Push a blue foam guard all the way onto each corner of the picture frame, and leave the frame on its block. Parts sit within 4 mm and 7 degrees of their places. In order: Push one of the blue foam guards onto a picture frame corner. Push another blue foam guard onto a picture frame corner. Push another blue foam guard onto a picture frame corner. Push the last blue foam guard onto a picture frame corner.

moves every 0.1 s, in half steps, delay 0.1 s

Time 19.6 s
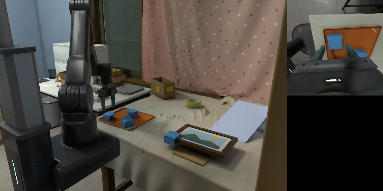C518 R442627575500600500560500580070e426487533

hold
hold
R502498497
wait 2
R501500498
hold
R501500498
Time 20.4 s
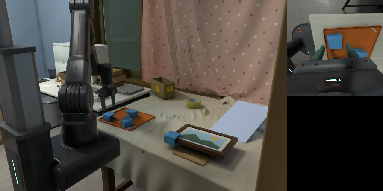C518 R442627575500600500560500580070e426487533

R501506498
R501518498
R501534498
R501544498
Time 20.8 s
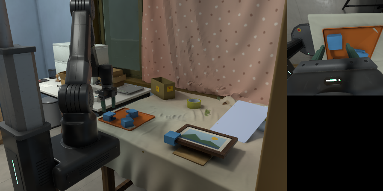C518 R443630575500600500560500580070e426488535

R501538498
R501524498500500500466
R499510497
hold
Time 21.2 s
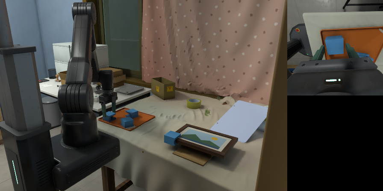C518 R443637575500600500560500580070e427493541

hold
hold
hold
R501500498
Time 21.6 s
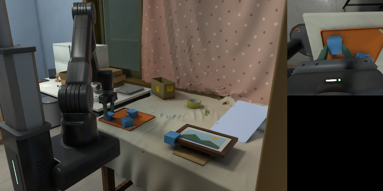C518 R443637575500600500560500580042e426493541

R501490498
R501474498
R504448498500506500500
R511426493500514500500
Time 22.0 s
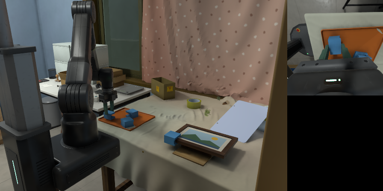C518 R443633575500600500560500580039e426492539

R540418482500526500500
R575426469500538500500
R601452460500546500500
R612476456500548500500
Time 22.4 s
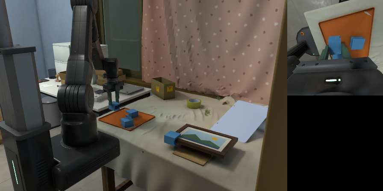C518 R454617571500600500576500565039e431482525

R618492454500546500500
R621498453499546497500
R621500453499546497500
R619500452498546499500
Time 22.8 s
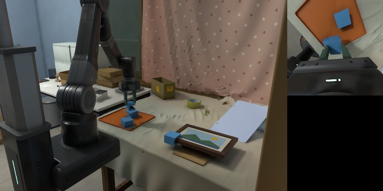C518 R478615561500600500594500535039e444481520

R620502451498546499500
R621502453499546497500
R621500453501548498500
R619500452500548500500
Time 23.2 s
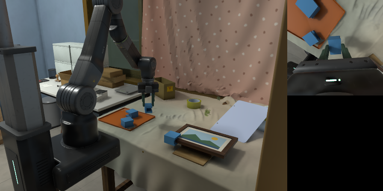C518 R504615551500600500600500502039e457483517

R619500452498546499500
R619502452499546497500
R619502452499546497500
R618502454498546499500
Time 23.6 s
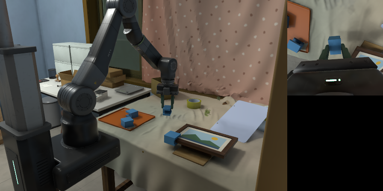C518 R529616541500600500595500467039e472487514

R617510456500546500500
R609520458501544498500
R578542468499528497500
R540558482498512499500
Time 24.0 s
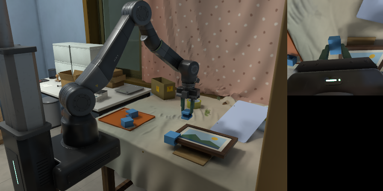C518 R553619531500600500579501439039e487495510

R513552494
R503534499501500498500
R497516501
hold
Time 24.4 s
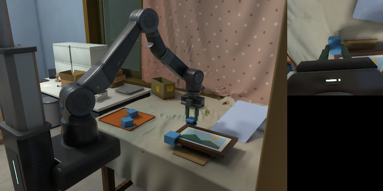C518 R556629530500600500578500437039e495502512

hold
hold
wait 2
R495498502
hold
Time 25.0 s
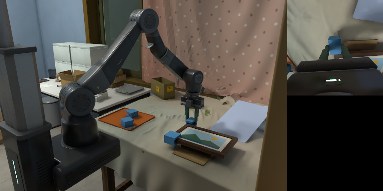C518 R556629530500600500578500437039e495503512

hold
hold
R496498495
R492498493
R490498490
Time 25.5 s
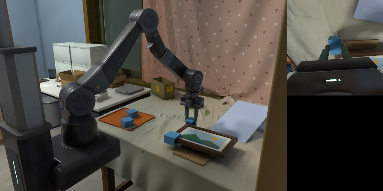C518 R556629530500600500578500437039e495503512

R489498487
R491498488
R492496493
R493498496
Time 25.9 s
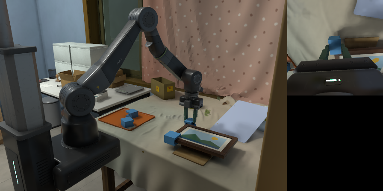C518 R554629528500600500578500437039e494501511

R494500494
R495498493
R494496494
R493496496
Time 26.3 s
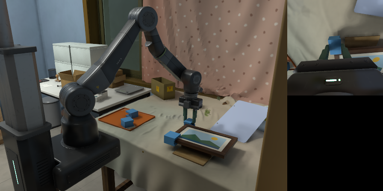C518 R553629527500600500578500437039e494501511

R494498494
R494498494
R494498494
hold
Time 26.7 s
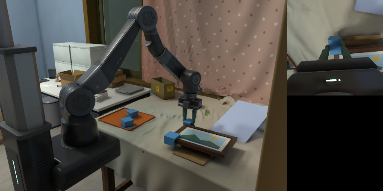C518 R552629526500600500578500437039e493500510

hold
R498496499
hold
R497498498
R490498497
R485498494
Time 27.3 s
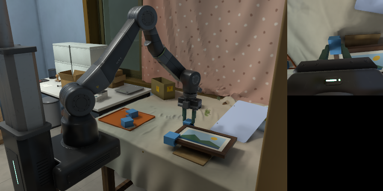C518 R552629525500600500578500437039e493500510

R482498487500498500500
R480498479
R483498474498496499500
R486498472
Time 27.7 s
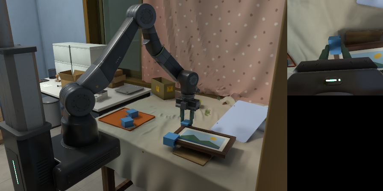C518 R548629522500600500579500438039e492498509

R488498477500498500500
R489498482
hold
hold
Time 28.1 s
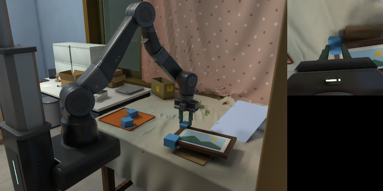C518 R546629518500600500579500439039e491496507

hold
R492498498500498500500
R487498495500496500500
R486498488500494500500
R490498481498492499500
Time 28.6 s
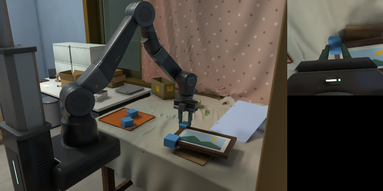C518 R545629517500600500580500440039e491496506

R492498482500492500500
R492498486500494500500
hold
hold
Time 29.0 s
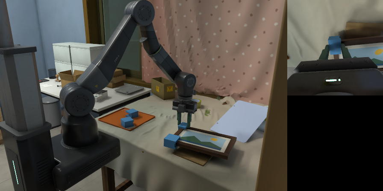C518 R543629514500600500583500445039e490495505

hold
R497498498500496500500
R497498498500494500521
R497498498
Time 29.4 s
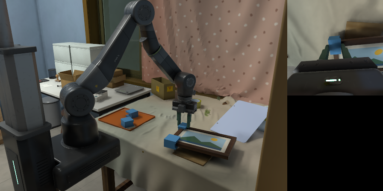C518 R543629514500600500585500447039e490495505

hold
hold
hold
hold
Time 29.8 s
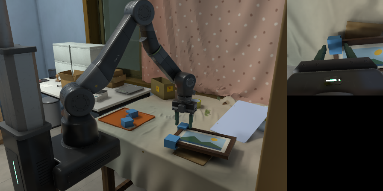C518 R543629514500600500585500447060e490495504

R498498499
R501498498
R505498496
R506498494
R505498496
